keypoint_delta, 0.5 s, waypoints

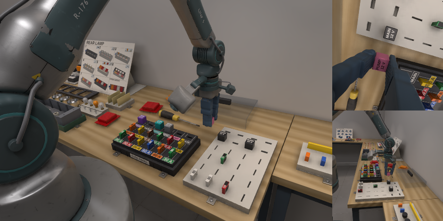R 107 440 674, -1 100 -2, -58 -3 -82, 25. Base. Camera 504, -5 49 87, 100 9 0

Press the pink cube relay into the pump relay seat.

R396503490482499477510499517 B500500500
